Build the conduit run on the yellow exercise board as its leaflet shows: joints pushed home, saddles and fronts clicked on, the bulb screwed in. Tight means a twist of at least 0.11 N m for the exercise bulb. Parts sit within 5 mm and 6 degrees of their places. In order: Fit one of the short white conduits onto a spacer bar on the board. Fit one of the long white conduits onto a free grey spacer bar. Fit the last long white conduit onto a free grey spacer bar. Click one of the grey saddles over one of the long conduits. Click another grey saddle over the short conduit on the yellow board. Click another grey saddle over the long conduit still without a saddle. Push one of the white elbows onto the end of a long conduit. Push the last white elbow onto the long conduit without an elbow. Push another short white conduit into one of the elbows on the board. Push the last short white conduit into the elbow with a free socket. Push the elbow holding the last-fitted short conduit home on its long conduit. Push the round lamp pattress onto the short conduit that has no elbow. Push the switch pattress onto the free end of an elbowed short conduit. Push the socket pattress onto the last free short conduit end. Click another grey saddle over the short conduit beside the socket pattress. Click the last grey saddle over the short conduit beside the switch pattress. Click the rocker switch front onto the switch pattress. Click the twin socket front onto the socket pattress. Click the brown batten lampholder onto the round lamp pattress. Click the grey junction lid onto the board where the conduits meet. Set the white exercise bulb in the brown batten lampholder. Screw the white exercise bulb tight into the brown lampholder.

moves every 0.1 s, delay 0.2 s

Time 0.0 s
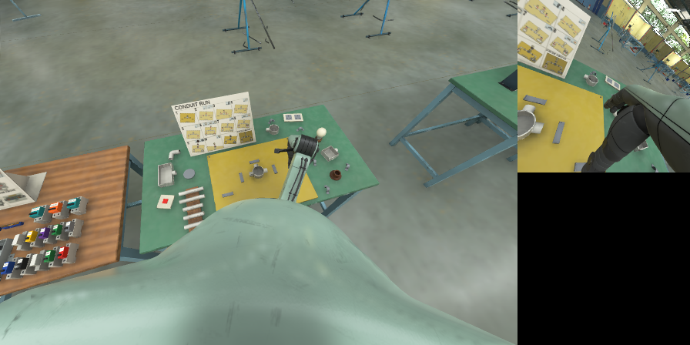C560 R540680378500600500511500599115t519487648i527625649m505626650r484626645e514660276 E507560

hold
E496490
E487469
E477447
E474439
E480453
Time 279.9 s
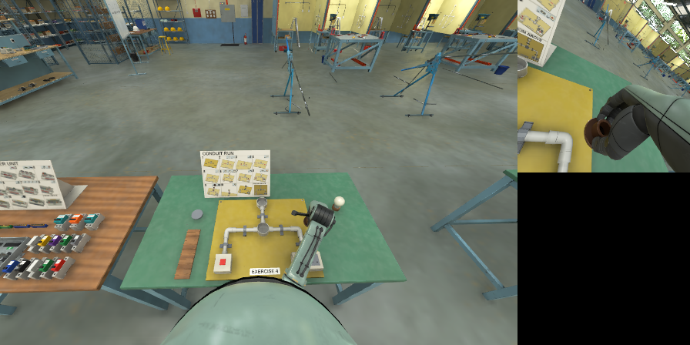C545 R561696367500600500544500590032t520529649i531579650m509581650r487551567e513667266 E500545

R455500530501511500500
R455500531500512500500
R456499531500512500500
R456499530500511501500
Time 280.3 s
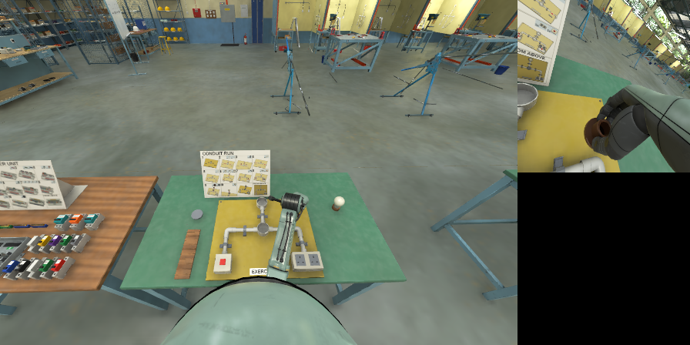C545 R541696380501600500560500580032t520529649i531579650m509581650r487551567e508665273 E500545

R456500530500511501500
R456500530500512500500
R456501530501512500500t502517496i498492498m499490496r500501500
R458504528501512500500
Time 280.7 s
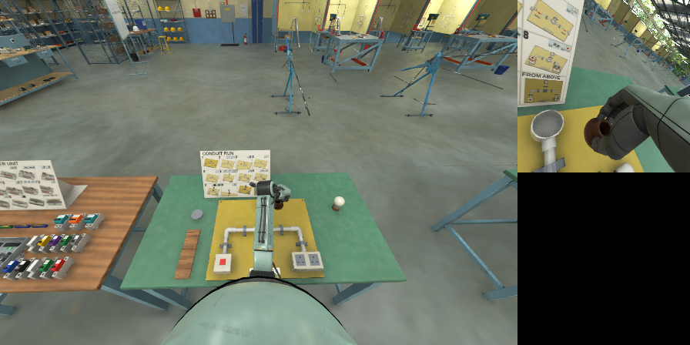C545 R521696393500600500574500568032t520529649i531579650m509581650r487551567e501660286 E500545

R463508525500511500500
R476512516500508501500
R489514507500505501500
R497509502
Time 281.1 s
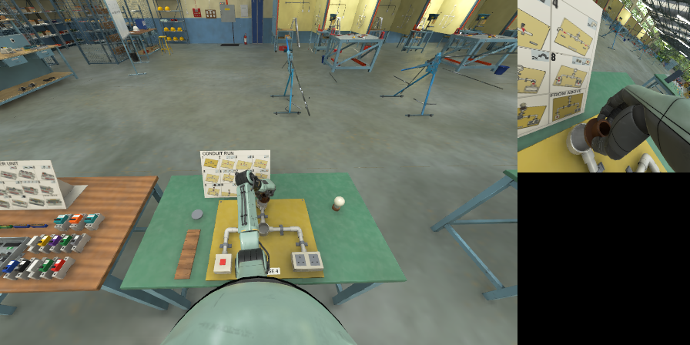C545 R506700403501600500584500555032t520529649i530580650m508580650r487552567e494653298 E500545

hold
hold
hold
R501506500
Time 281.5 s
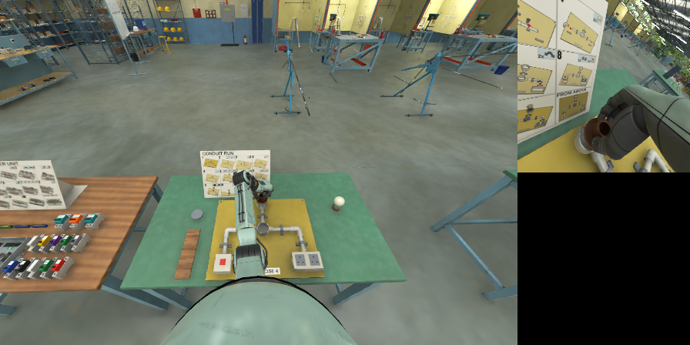C545 R505702404500600500585500553032t520529649i530580650m508580650r487552567e493652300 E500545

R501512500501500501500
R501513500
R500511501
R500509501
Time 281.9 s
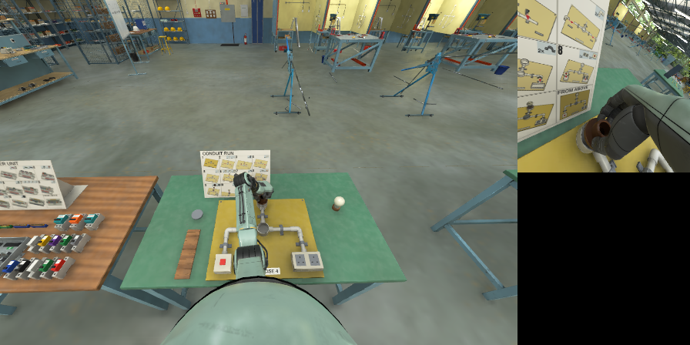C545 R505706404499600500585500553032t520529649i530580650m508580650r487552567e494653299 E500545

R500507500
R500507499
R500509499
Rt500518496m500492498
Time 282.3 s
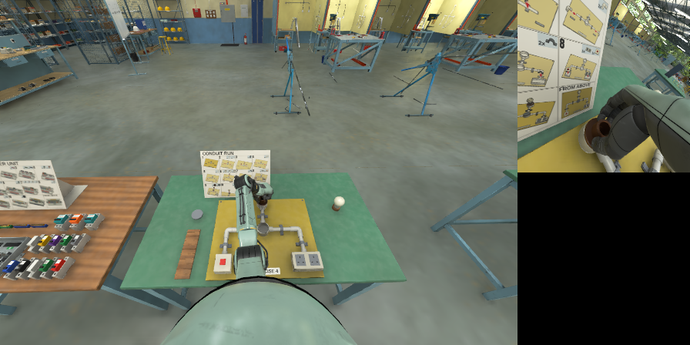C545 R505709405499600501585500553032t520529649i530579650m508580649r487552567e494653299 E500545

hold
hold
R500505499t500509498i500496499m500496499
R500502499t501500500i501500500m500499500
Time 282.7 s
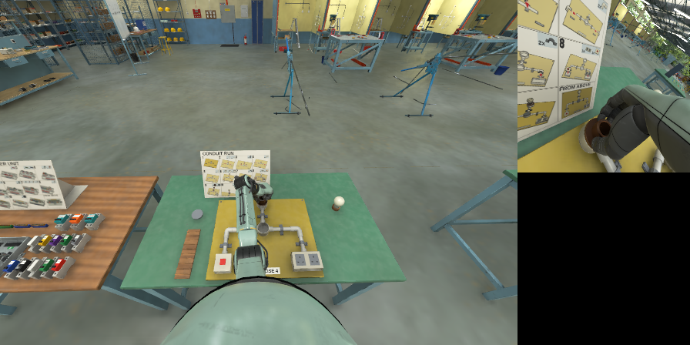C545 R505709405499600501585500553032t520529649i530579650m508580649r487552567e494653300 E500545

R500501500499500500500t500499500i500501500m500500499
Rm500501500
R500500499t500499500i499501500m500501500
R500498499i500502500m500501500
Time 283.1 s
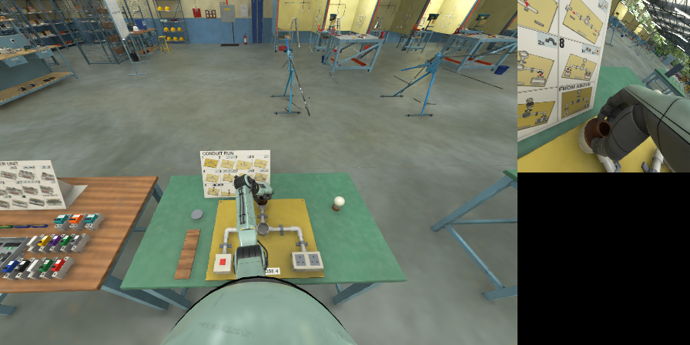C545 R505709405499600501585500553035t520527649i531580650m508581649r487552567e493653299 E500545

R500490500t500496500i500506500m500505500r500500501
R498480500500499500500t499492500i500510500m500510500r500498505
R488473498500492500500t499490500i500512500m500512500r500497508
R474472495500485500500t499489500i500512500m500512500r500497508
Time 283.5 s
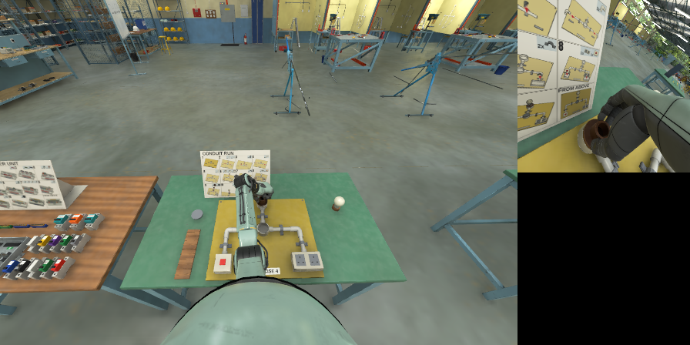C545 R505704405499600501584500554044t520523649i531586650m508586649r487551569e493653299 E500545

R456481492500480500500t500490500i500511500m500511500r500499506
R442493489499478500500t500490500i500510500m500510500r500500504
R436499489499477500500t500494500i500507500r500500503
R436500489500477500500
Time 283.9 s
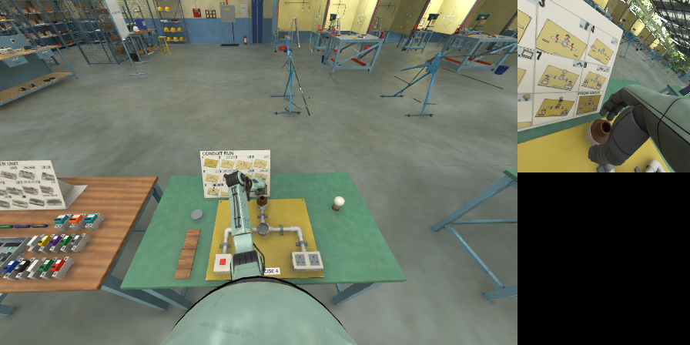C545 R487696401499600500566500575072t519510649i531601650m508601650r487549578e489656293 E500545

R436501489500477500500
R436501488500478501500
R435500488500478501500
R435501489500477501500
